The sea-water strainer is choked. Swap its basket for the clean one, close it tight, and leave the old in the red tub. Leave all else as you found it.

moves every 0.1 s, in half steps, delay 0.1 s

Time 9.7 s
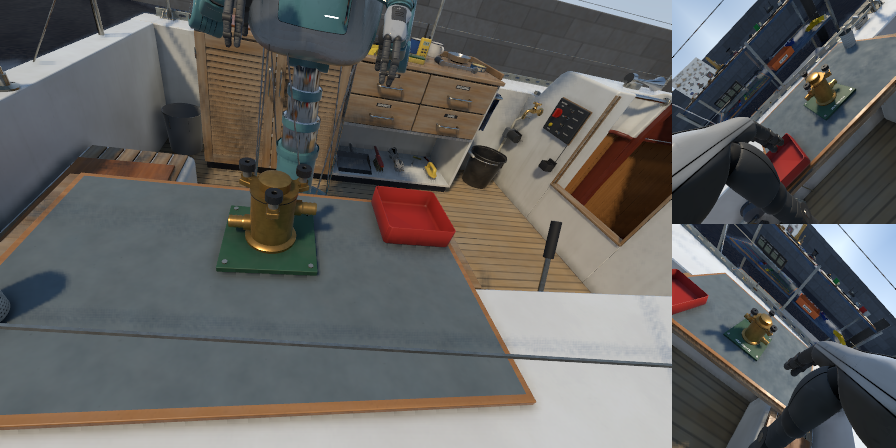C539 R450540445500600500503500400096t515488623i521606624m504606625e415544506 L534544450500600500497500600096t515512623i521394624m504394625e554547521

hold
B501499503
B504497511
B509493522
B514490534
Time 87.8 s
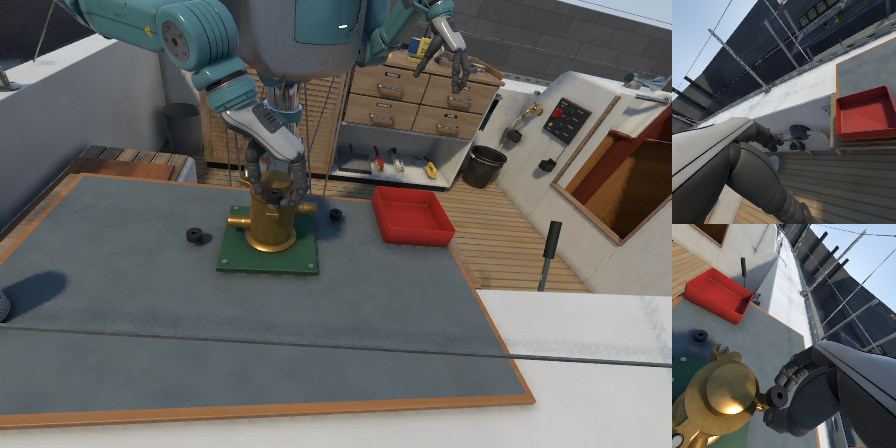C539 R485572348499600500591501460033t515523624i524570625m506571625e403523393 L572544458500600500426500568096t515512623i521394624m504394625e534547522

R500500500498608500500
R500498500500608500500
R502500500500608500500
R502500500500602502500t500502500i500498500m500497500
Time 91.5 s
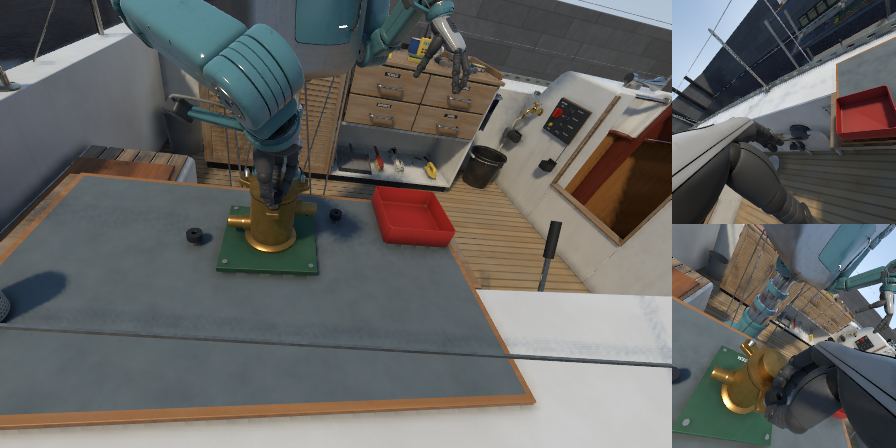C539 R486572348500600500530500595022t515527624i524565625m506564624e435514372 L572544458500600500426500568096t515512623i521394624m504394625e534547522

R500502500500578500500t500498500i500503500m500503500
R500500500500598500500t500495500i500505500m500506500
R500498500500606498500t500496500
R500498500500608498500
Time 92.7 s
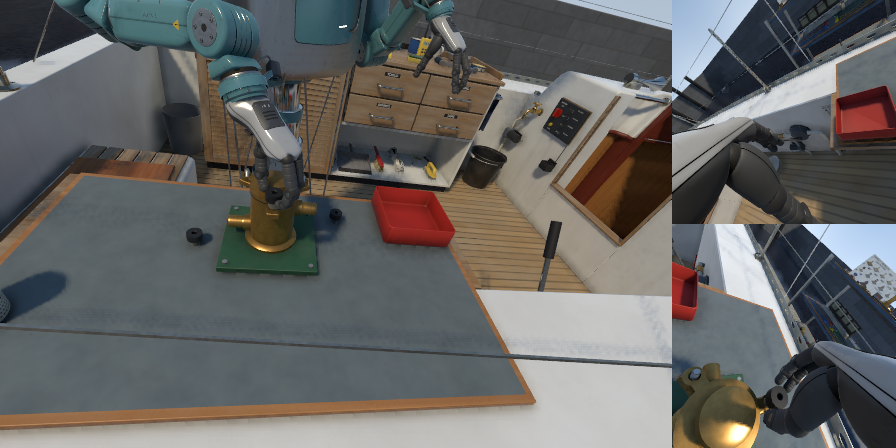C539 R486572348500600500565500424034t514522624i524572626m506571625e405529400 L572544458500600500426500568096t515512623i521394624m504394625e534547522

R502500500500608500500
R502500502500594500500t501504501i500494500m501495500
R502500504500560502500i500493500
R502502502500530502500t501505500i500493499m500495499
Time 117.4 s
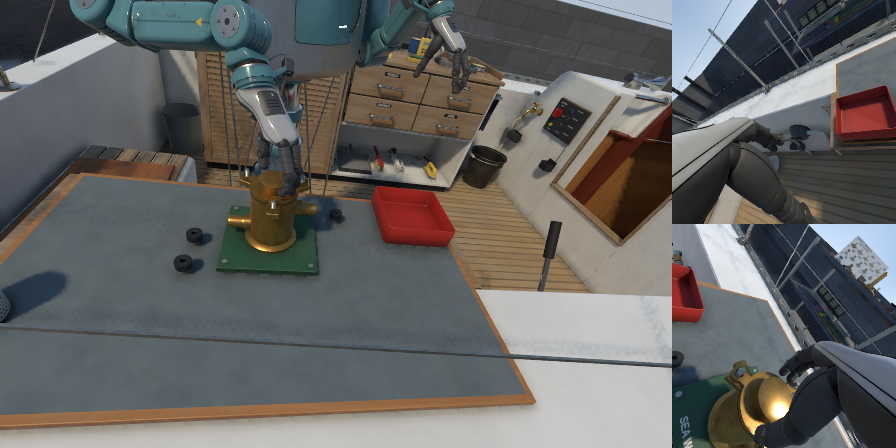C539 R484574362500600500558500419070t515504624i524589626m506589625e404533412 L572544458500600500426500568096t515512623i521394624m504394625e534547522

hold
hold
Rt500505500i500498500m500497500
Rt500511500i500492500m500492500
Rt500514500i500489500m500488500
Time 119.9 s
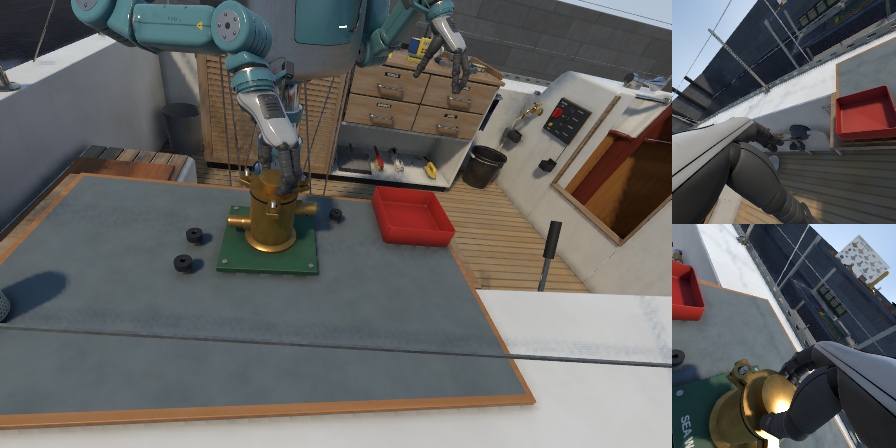C539 R484574362500600500558500419047t515516624i524579625m507578625e404533412 L572545458500600500426500568096t515512623i521394624m504394625e534547522

R496464499500502500500
R475462495500506500500
R449468492500514500500t505539487m499481494
R416480488500522500500
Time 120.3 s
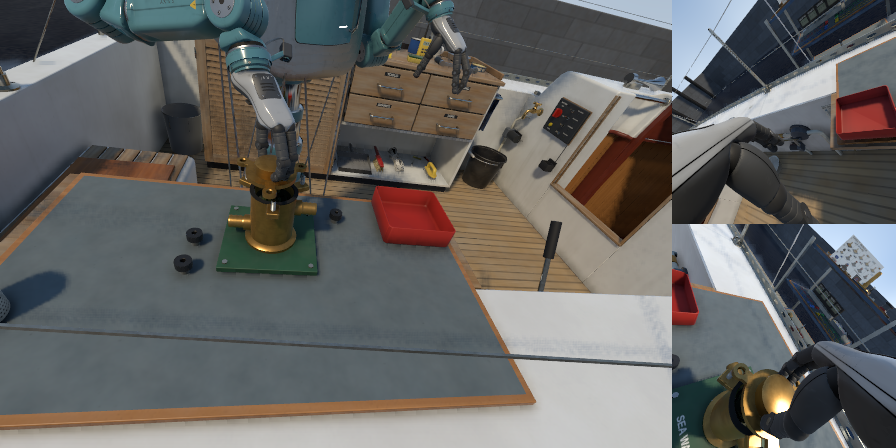C539 R480567362500600500556500417047t515516624i524579625m507578625e402532411 L572545458500600500426500568096t515512623i521394624m504394625e534547522

R392490487500528500500
R379496485500532500500
R377498485500534500500
R379506483498538500500
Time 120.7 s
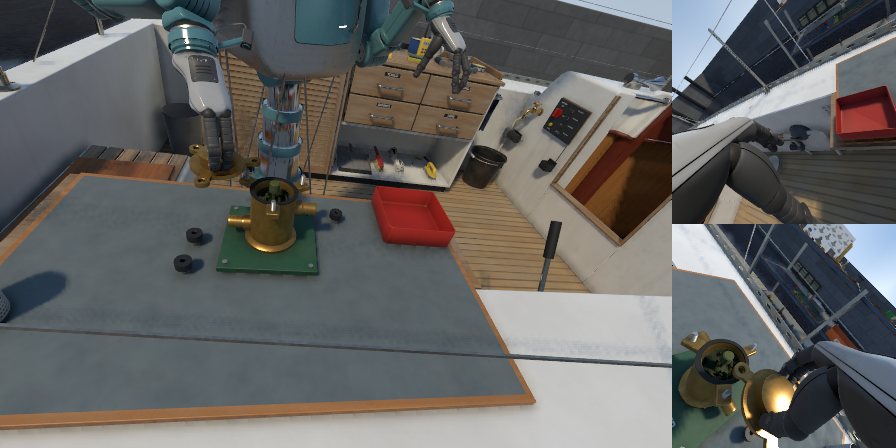C539 R457566359500600501537500407047t516516624i524579625m506578625e390525421 L572544458500600500426500568096t515512623i521394624m504394625e534547522

R381518483498542502500
R387540484500540502500
R398560487500534502500
R416584490500520502500e504502534
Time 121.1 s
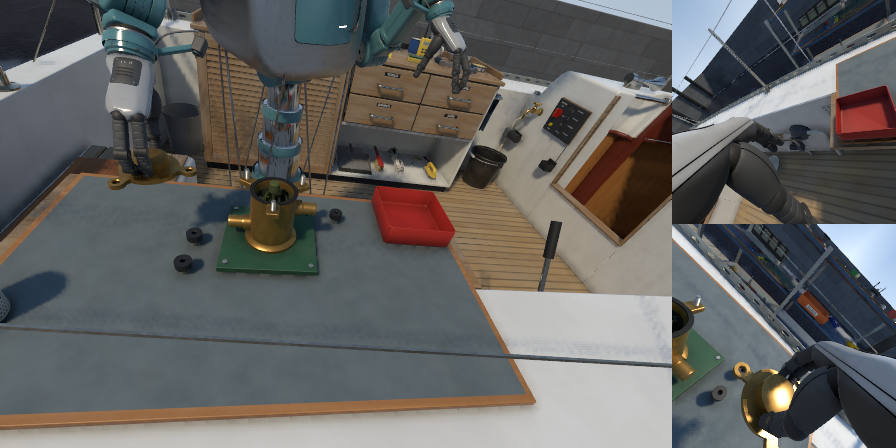C539 R432572355500600500509500400047t516516624i524579625m506578625e385522436 L572544458500600500426500568096t515512623i521394624m504394625e534547522

R436598492e506506517
R461602495e515516506
R480594499e522524499
R494572499e522522497
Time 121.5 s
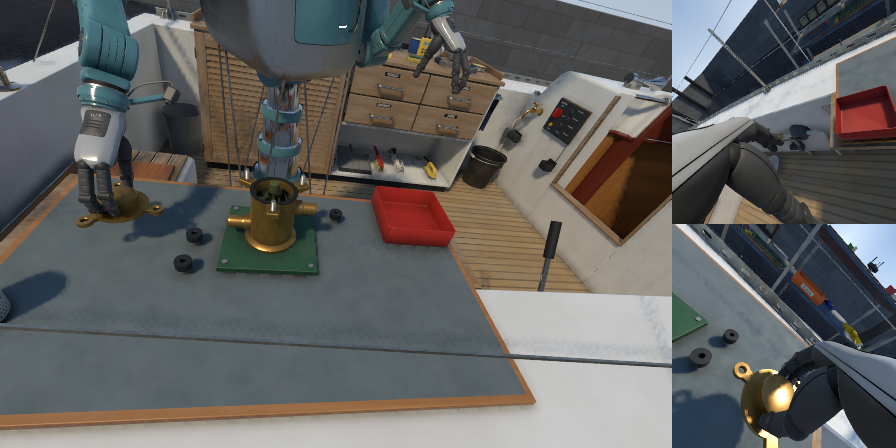C539 R420593354500600501503501400047t517517624i524579625m506578625e387524441 L572544458500600500426500568096t515512623i521394624m504394625e534547522

R500546500t502539487e518516496
R502520500
R500504500
hold
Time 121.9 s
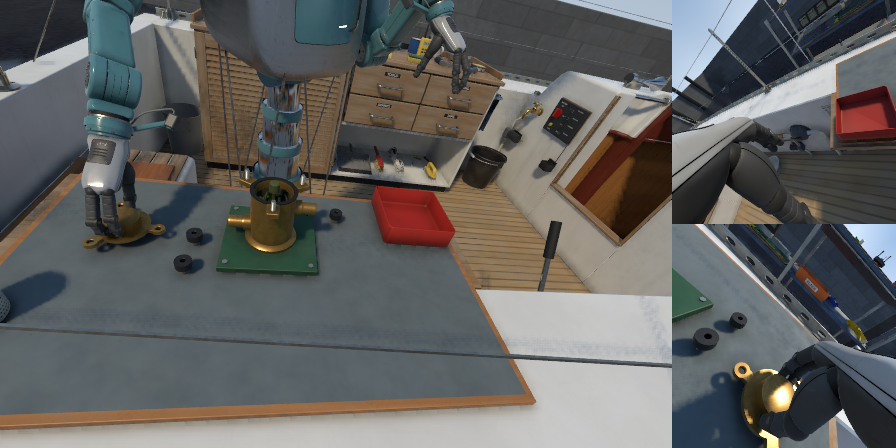C539 R419602354500600500503500400047t516517624i524579625m506578625e391528440 L572544458500600500426500568096t515512623i521394624m504394625e534547522

hold
R500508500
R500520500500500502500
R500522502
R502514500
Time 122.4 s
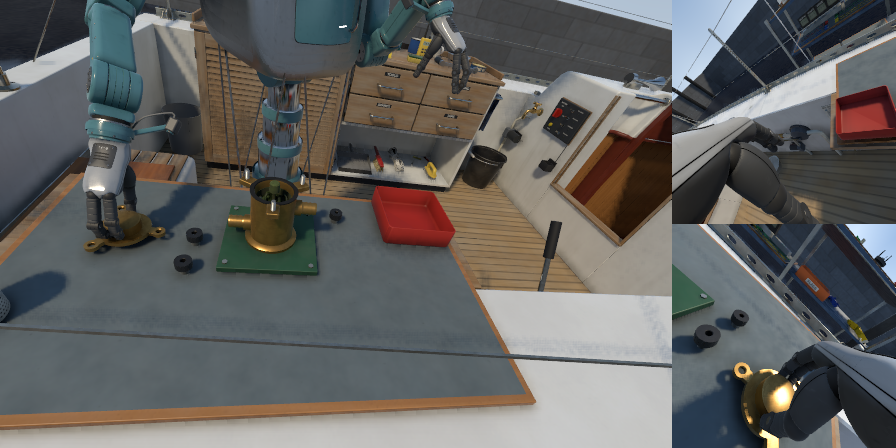C539 R419605354499600501503501400047t516517624i524579625m506578625e392529439 L572544458500600500426500568096t515512623i521394624m504394625e534547522

R500508500
R500504500t502530492i498484498m500485496
Rt500510499i499495500m500495499
Rt500499500i500501500m500501500
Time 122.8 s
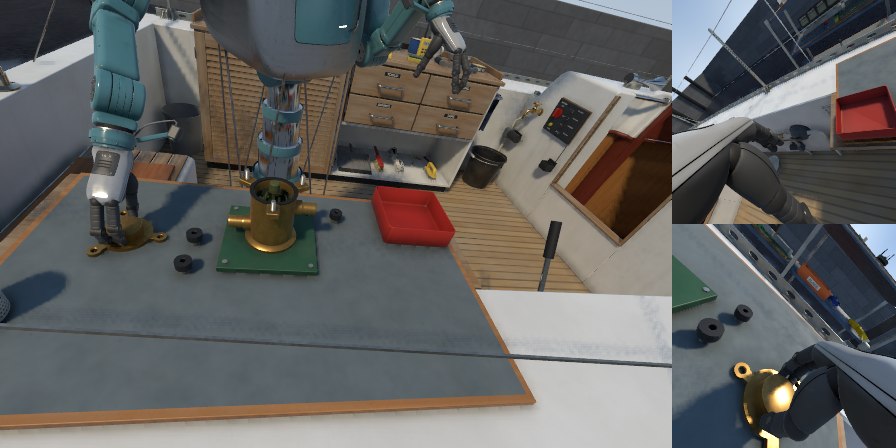C539 R419607354499600500503500400048t516516624i524580625m506579625e393530439 L572544458500600500426500568096t515512623i521394624m504394625e534547522

Rt500499500i500501500m500501500
Rt500499500i500502500m500502500
Rt500499500i500502500m500502500
Rt500494500i500505500m500505500
Rt500490500i500509500m500509500
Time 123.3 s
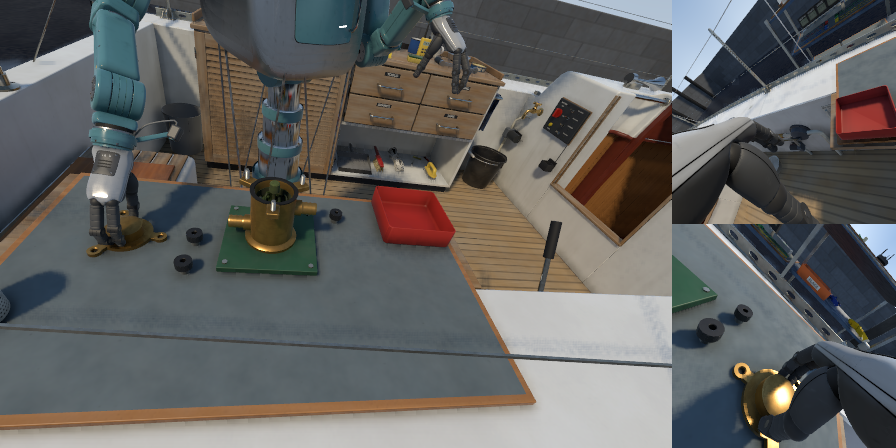C539 R419607354499600500503500400053t516513624i524582626m506581625e393530439 L572545458500600500426500568096t515512623i521394624m504394625e534547522

Rt500493500i500506500m500506500
Ri500501500m500502500
Ri500498500
Rt500501500i500498500
hold
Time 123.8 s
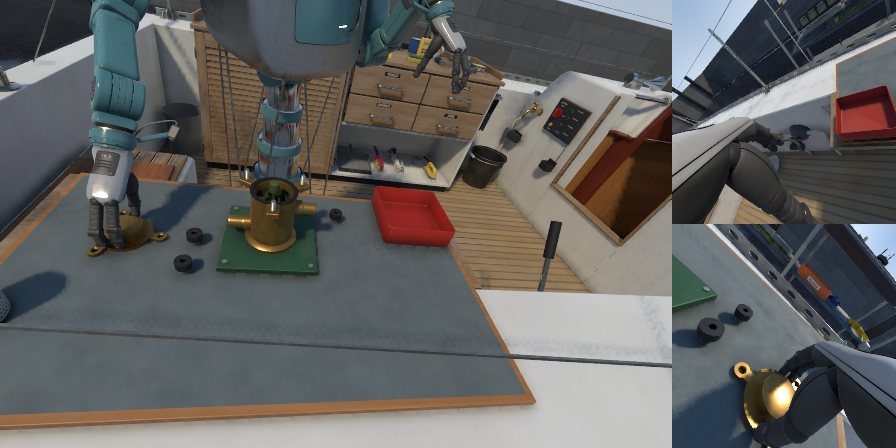C539 R419607354499600501503501400067t515506624i524588626m506588625e393530439 L572544458500600500426500568096t515512623i521394624m504394625e534547522

hold
R500484500
R500464500500498500500
R504444500500490500500
R512432500500480500500
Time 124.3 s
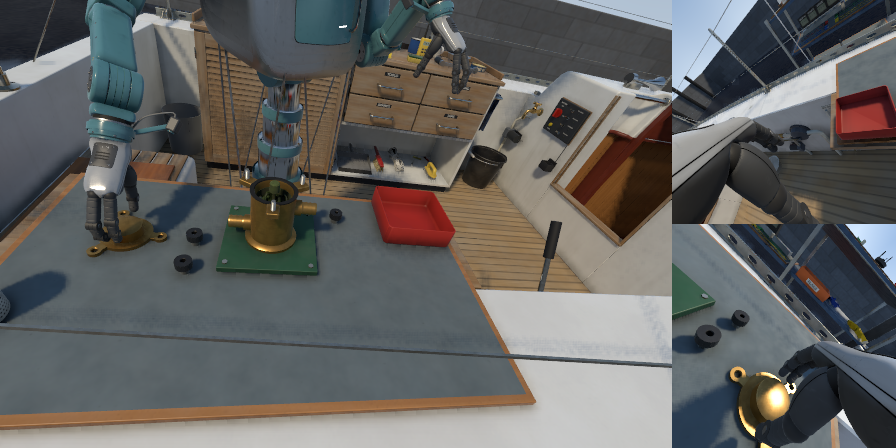C539 R419602354499600500504500400067t516506624i524588626m506588625e392528440 L572544458500600500426500568096t515512623i521394624m504394625e534547522

R537424505500470498500
R566422510500466498500t500502500i500498500m500497500
R590434513500470498500t500508500i500493500m500492500
R604450513500476498500t500512500i500489500m500488500e503504461
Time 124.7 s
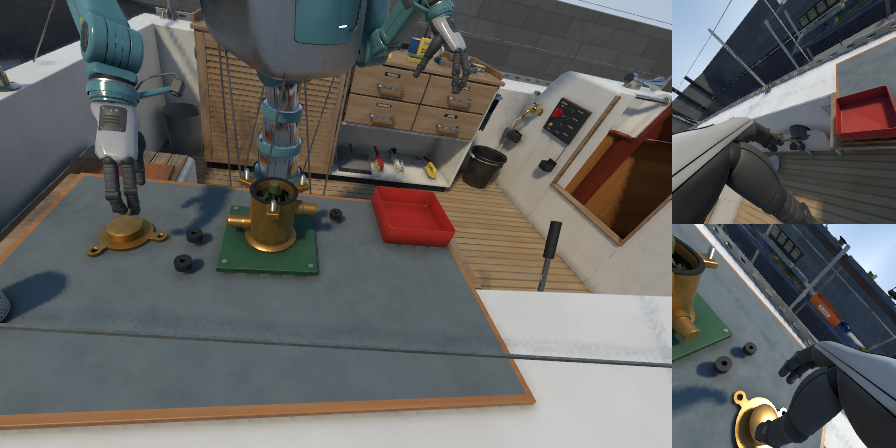C539 R430586355499600500526500403064t516507624i524586626m506586626e383519436 L572544458500600500426500568096t515512623i521394624m504394625e534547522

R610458512500478500500t500511500i500489500m500488500e516516454
R609460515502478500500t500510500i500489500m500489500
R609460515502480500500t499503500i500494500m500494500
R611460514500480498500t499503500i500496500
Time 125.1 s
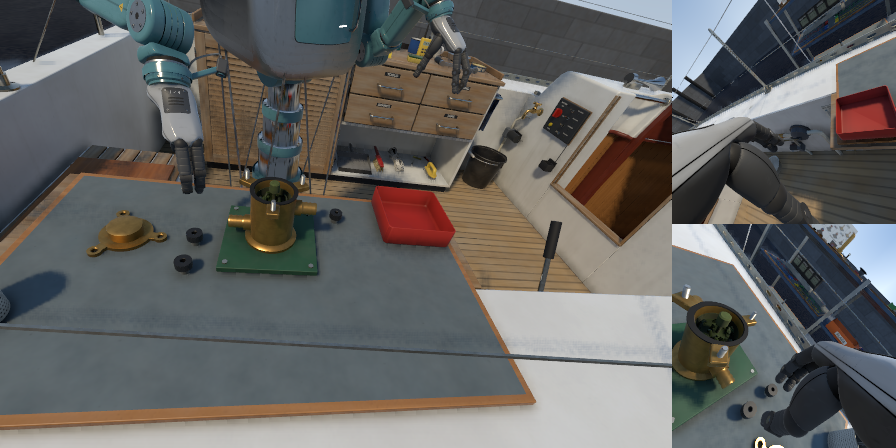C539 R453577358499600500541500409037t516520625i524572626m506572626e386522427 L572544458500600500426500568096t515512623i521394624m504394625e534546522

R608460513500480498500t499500500
R604462513500480500500t501507499i500495499m500496499
R588468511500482500500t500502500i500499500m500499500
R570480509500486500500t500502500
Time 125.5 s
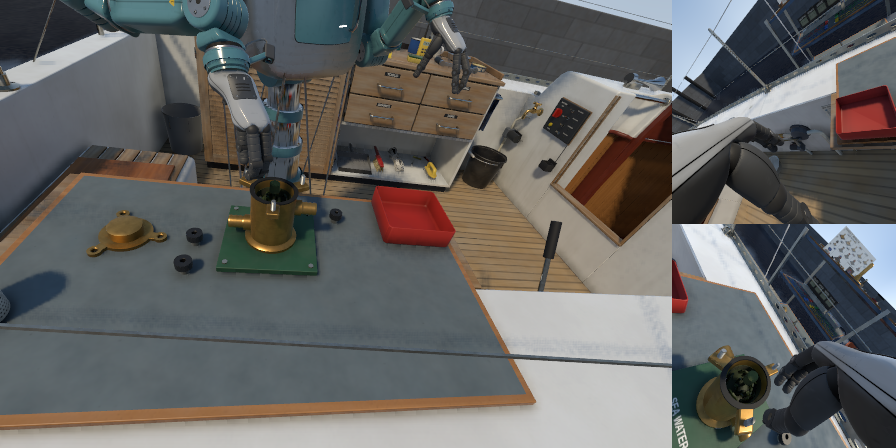C539 R476569361499600500554500416029t515524624i524568625m506568625e396529415 L572544458500600500426500568096t515512623i521394624m504394625e534546522

R545500506502492498500
R523514503i500501500
R508514501
R502506500500500500500
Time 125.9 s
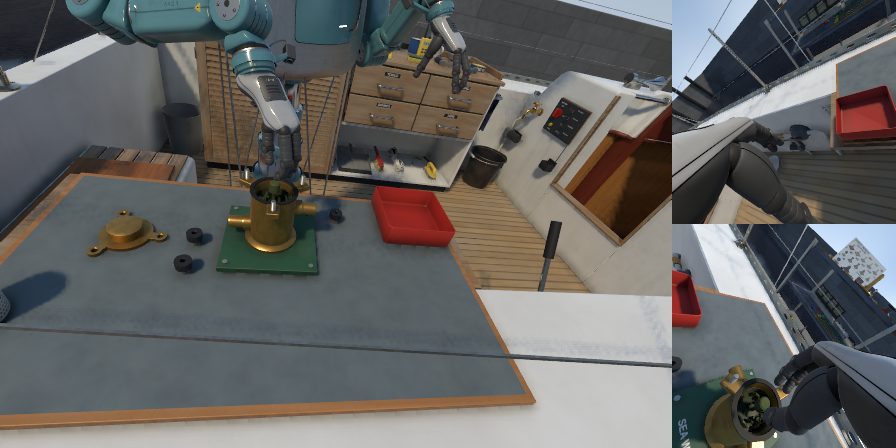C539 R484569362500600500558500419030t515524624i524570626m506569625e403532410 L572544458500600500426500568096t515512623i521394624m504394625e534546522

hold
hold
hold
R498512500
R498526500
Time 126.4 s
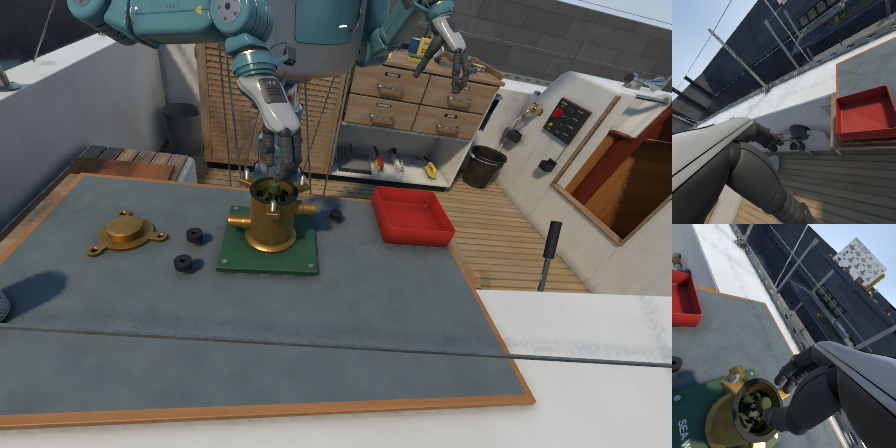C539 R484569362500600500558500419030t515524624i524570626m506569625e404532410 L572544458500600500426500568096t515512623i521394624m504394625e534546522

R500530500
R500528500t500503500i500497500m500497500
R500524500t500505500i500495500m500495500
R500520500t500505500i500495500m500495500
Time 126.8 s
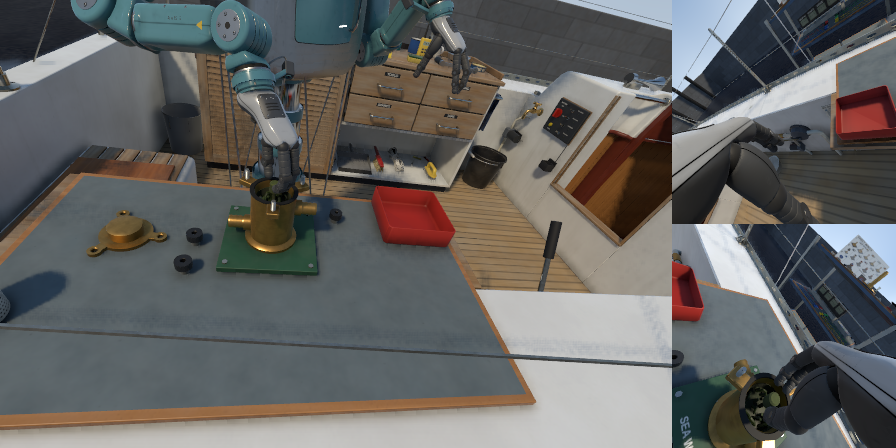C539 R484576362500600500558500419027t515525624i524568626m506568626e404533412 L572544458500600500426500568096t515512623i521394624m504394625e534546522

Rt500505500i500494500m500495500
R500504500t500504500i500494500m500495500
Rt500504500i500494500m500494500
Rt500505500i500494500m500494500
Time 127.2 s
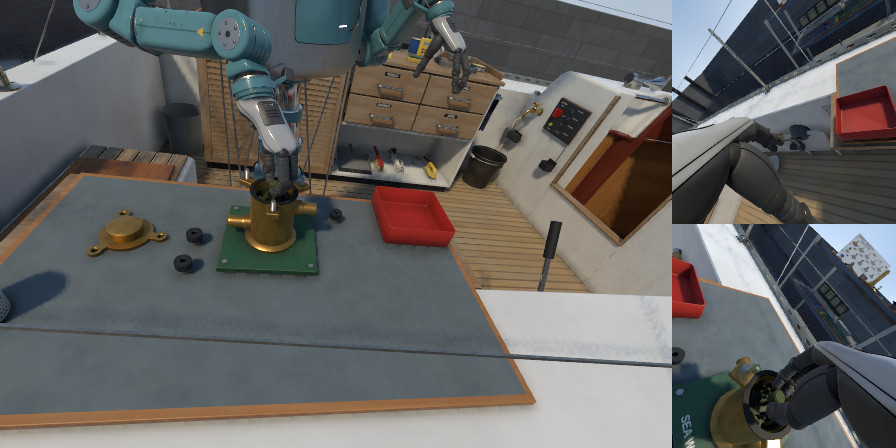C539 R484578362500600500558500419015t515531625i524561626m506561626e404534413 L572544458500600500426500568096t515512623i521394624m504394625e534546522

Rt500503499i500498499m500499499
Rt501511496i499495497m500496497
R500502500t502518493i498492496m500493495
Rt502520493i498491497m500491496
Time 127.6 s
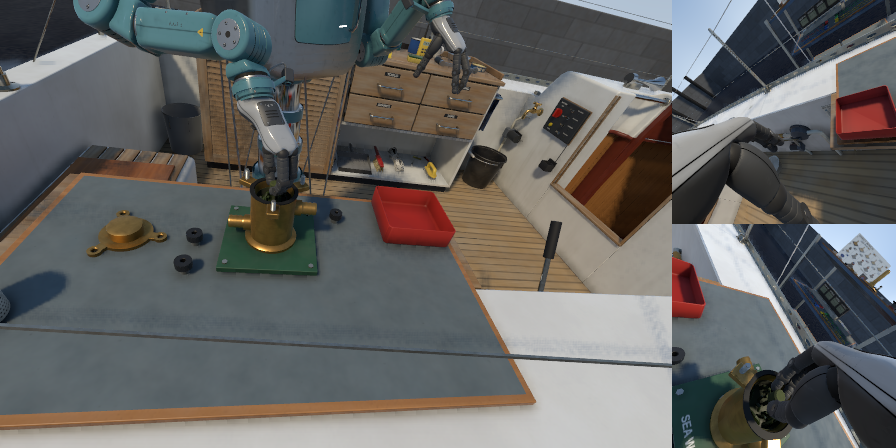C539 R484578362500600500558500419010t515533624i524559625m506559625e404534413 L572544458500600500426500568096t515512623i521394624m504394625e534546522

Ri498490497
hold
R500496500
R500478500
R500456500
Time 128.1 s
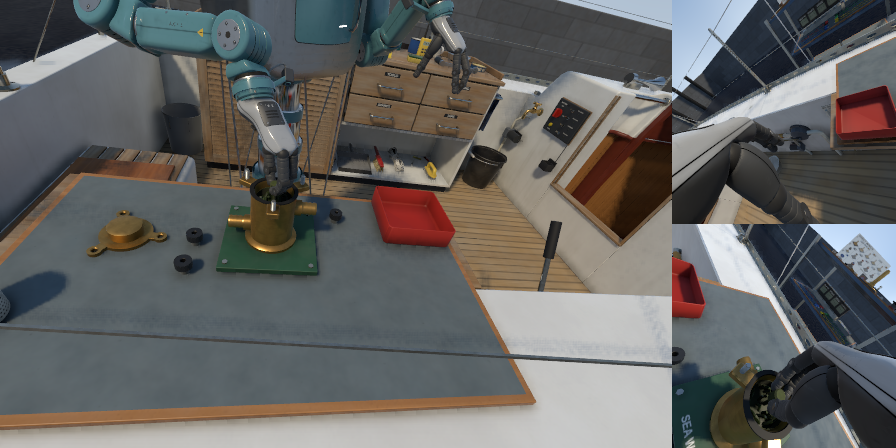C539 R484578362500600500558500419009t516534624i524559625m506558625e404534413 L572544458500600500426500568096t515512623i521394624m504394625e534546522

R500438500
R500428500
R500426498
R500426500
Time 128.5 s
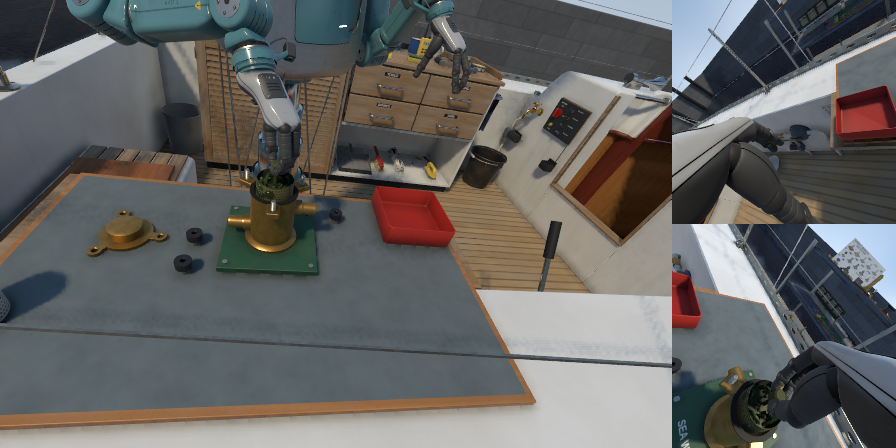C539 R484566362500600500558500419009t516534624i524559625m506558625e404532409 L572544458500600500426500568096t515512623i521394624m504394625e534546522

R502422500
R506418503e516486452
R523418509
R546428516500494500500
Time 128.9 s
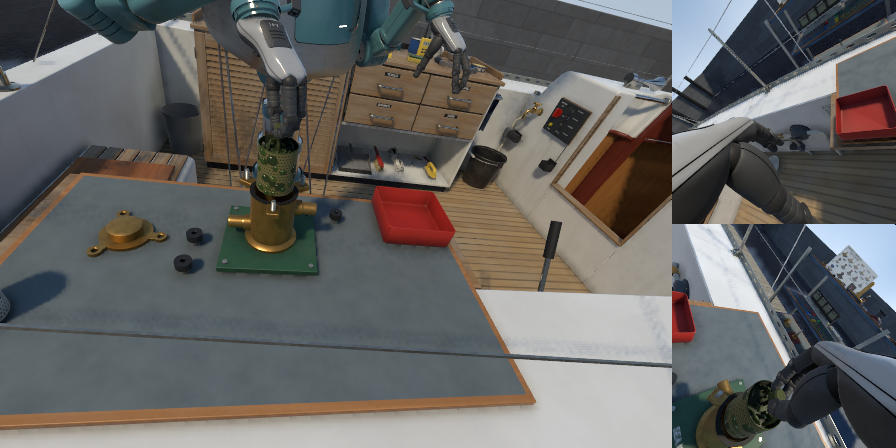C539 R485549362500600500558500419009t516534624i524559625m506558625e406529401 L572545458500600500426500568096t515512623i521394624m504394625e534547522

R572460527500464500500
R589498535500434500500
R599526538500426500500
R608542541502430500500
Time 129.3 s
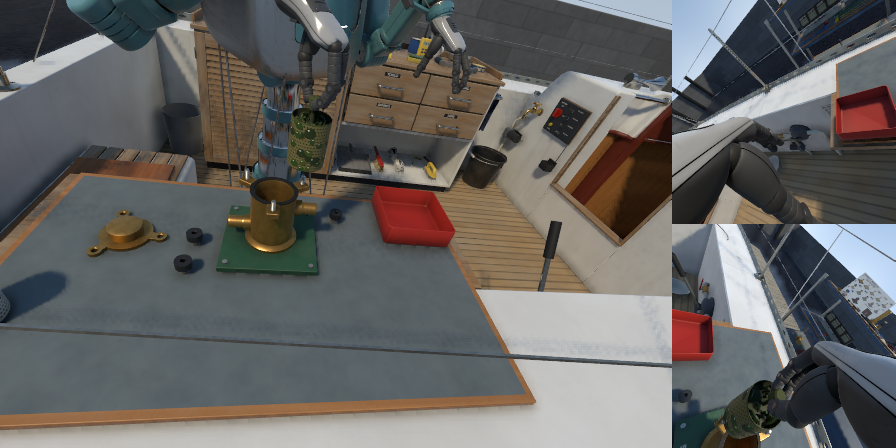C539 R499540368499600500576500435009t516534624i524559625m506558625e417528390 L572544458500600500426500568096t515512623i521394624m504394625e534547522

R612548544502436498500
R614548544500446498500
R612548544500464498500
R614550544500482498500
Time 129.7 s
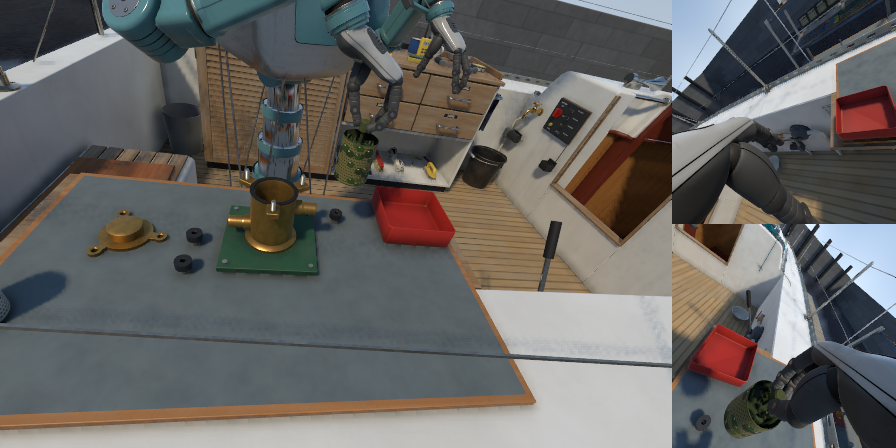C539 R522549376499600500597501476009t516534624i524559625m506558625e433530387 L572544458500600500426500568096t515512623i521394624m504394625e534547522

R614550544500490498500
R612548544500492498500
R604544543500494498500
R592542539500496498500
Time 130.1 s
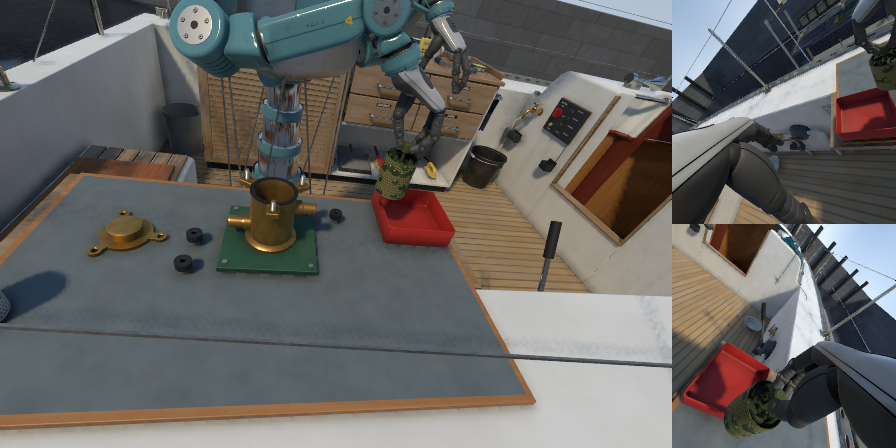C539 R546560386499600500599501487009t516534624i524559625m506559625e454533391 L572544458500600500426500568096t515512623i521394624m504394625e534547522

R566536526500496498500
R538528515
R517516508
hold
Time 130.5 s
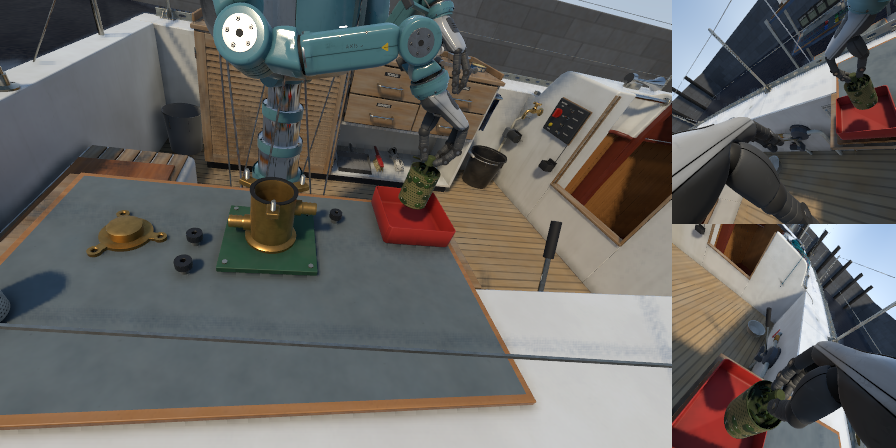C539 R560567391499600500599501490009t516534624i524559625m506559625e466532397 L572544458500600500426500568096t515512623i521394624m504394625e534547522

hold
hold
R500518498500500498500
R500534500
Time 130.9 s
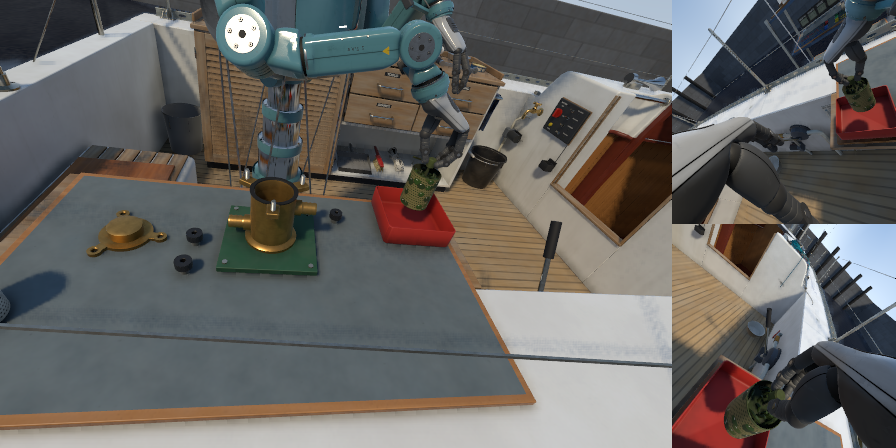C539 R561568392500600500599500489009t516534624i524559625m506558625e466533397 L572544458500600500426500568096t515512623i521394624m504394625e534547522

R498550500500500498500
R500554500500500496500
R500546500
R500532502
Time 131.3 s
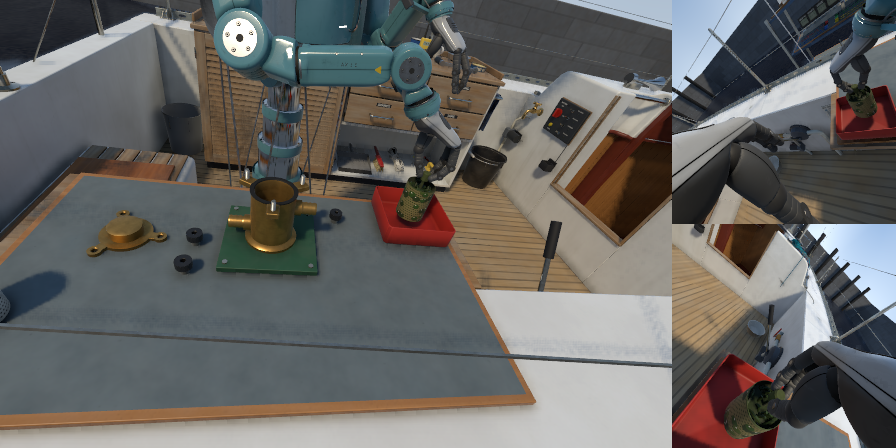C539 R561577392502600500599498489009t516534624i524559625m506559625e465535399 L572544458500600500426500568096t515512623i521394624m504394625e534547522

R500522502
R500518500t501514495i498492497m499493497
R500510500t500505499i499497499m500498499
Rt500499500i500501500m500501500
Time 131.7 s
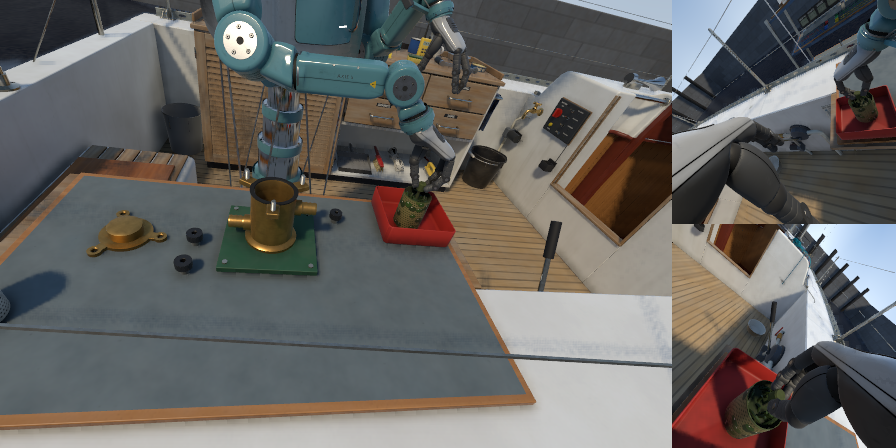C539 R561583392502600499599498489009t515534624i524559625m506559625e464536401 L572544458500600500426500568096t515512623i521394624m504394625e534547522

Rt500499500m500502500
Rt500499500i500502500m500502500
R500502500t500498500i500503500m500502500
Rt500495500i500507500m500506500
Rt500491500i500508500m500509500
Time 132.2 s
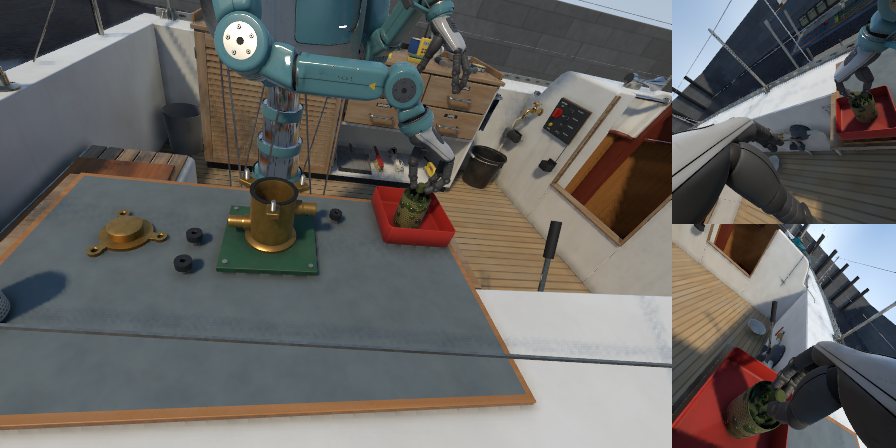C539 R561583392502600499599498489015t515531624i524561625m506561625e464536401 L572544458500600500426500568096t515512623i521394624m504394625e534547522

Rt500494500m500507500
hold
hold
Ri500501500
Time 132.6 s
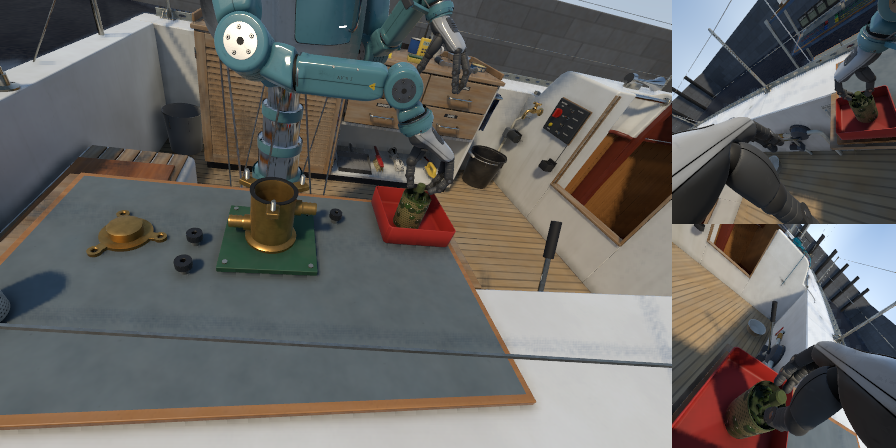C539 R561584392502600499599498489030t515524624i524570625m506570625e464536401 L572544458500600500426500568096t515512623i521394624m504394625e534547522

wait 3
R500482500500502500500
R498458500500508500500e496494486
R491432495500532502500e496492482
R478416489502558502500e497498494
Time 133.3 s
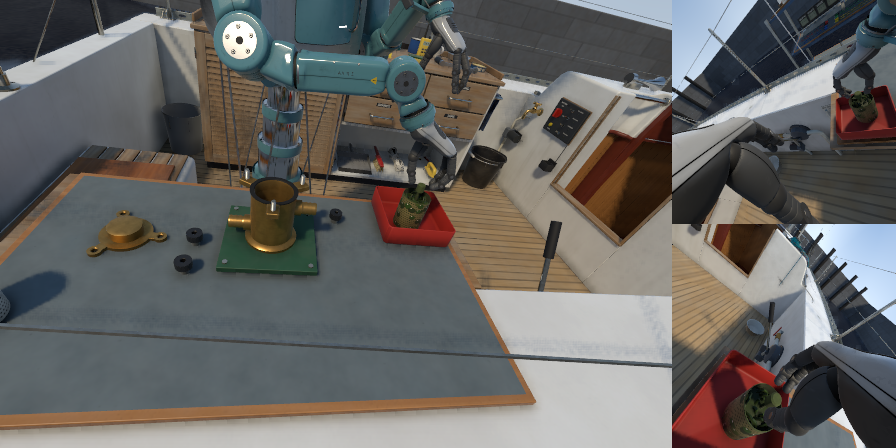C539 R561579392502600499599498487031t515524624i524570625m506570625e464535400 L572545458500600500426500568096t515512623i521394624m504394625e534547522

R450420474502566502500
R423438461500562502500e466518514
R401470450500548502500e441522511
R390496445500534502500
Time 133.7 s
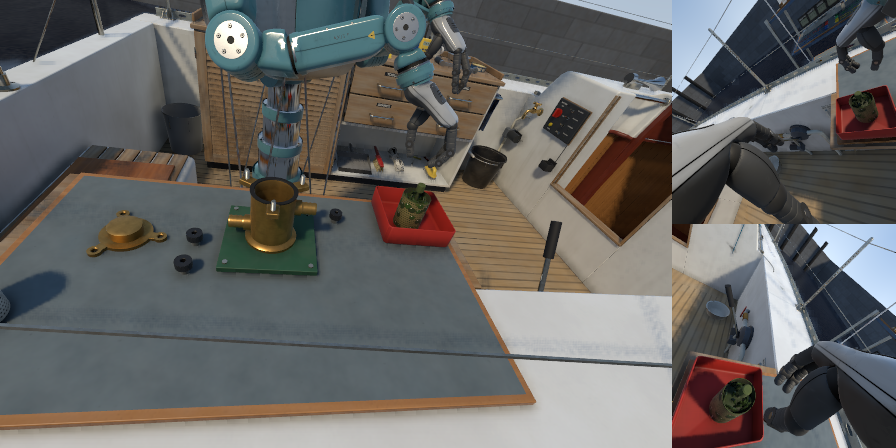C539 R551563387501600500585499447031t515524624i524570625m506570625e460537400 L572544458500600500426500568096t515512623i521394624m504394625e534547522

R388508443500526502500
R388510443500522502500
R388510443500522502500
R388510443500522500500
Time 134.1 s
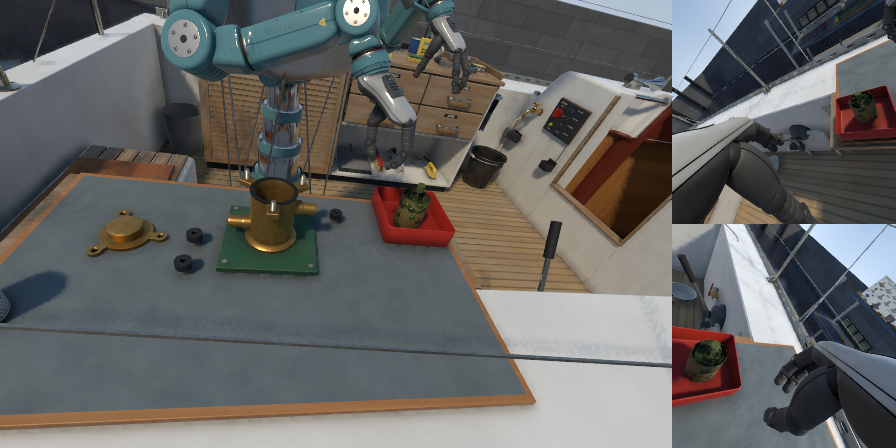C539 R527563375501600500571500430031t515524624i524570625m506570625e441539400 L572544458500600500426500568096t515512623i521394624m504394625e534547522

R388512443500520500500
R388512443500520502500
R390510443500520502500
R390508443500520500500
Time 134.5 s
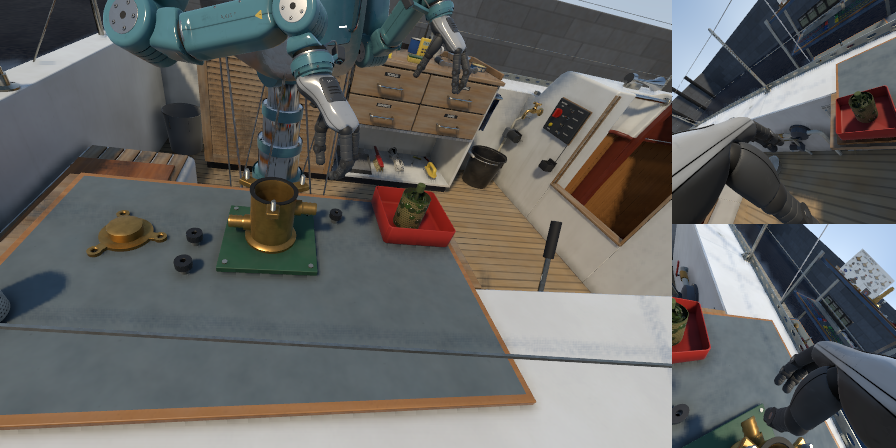C539 R503566363501600500559500419031t515524624i524570625m506570625e420535400 L572544458500600500426500568096t515512623i521394624m504394625e534547522

R388510443500522500500e415460511
R390510445500522502500
R390510445500520502500
R390510443498520502500
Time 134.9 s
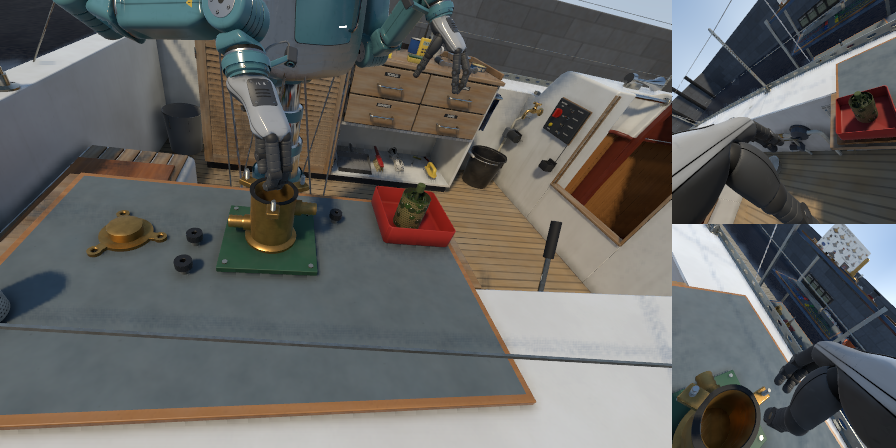C539 R479567351501600501546500411031t515524624i524570625m506570625e401527402 L572544458500600500426500568096t515512623i521394624m504394625e534547522

R388510443498520500500
R388510445500522500500
R388510445500522502500
R390510443500520502500
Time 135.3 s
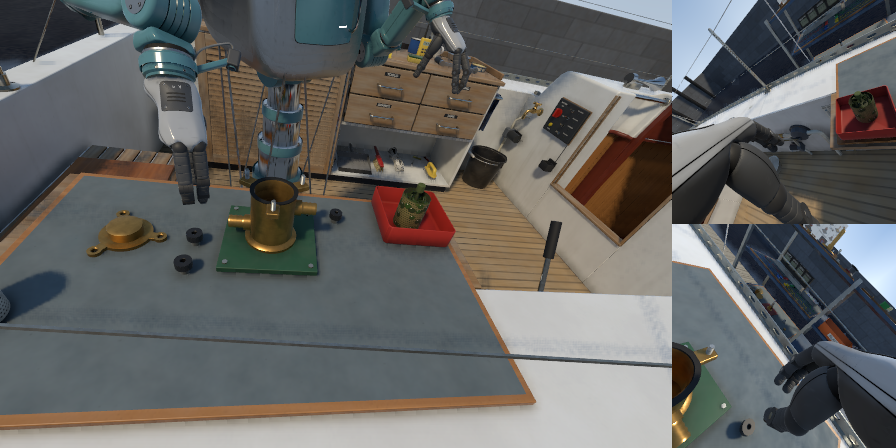C539 R455569339501600500532500405031t515524624i524570625m506570625e390521408 L572544458500600500426500568096t515512623i521394624m504394625e534547522

R390510443500520500500
R388510445500522500500
R388510445498522502500
R390510445498520502500
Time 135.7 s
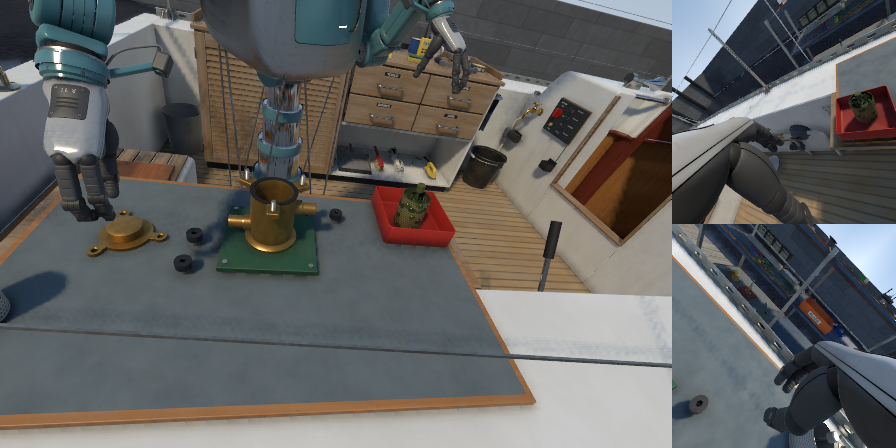C539 R431571326501600501517500401031t515524624i524570625m506570625e385516410 L572544458500600500426500568096t515512623i521394624m504394625e534547522

R390510445500520502500e494478481
R392510445500520502500e497478474
R403508452500518500500
R420508460498516500500
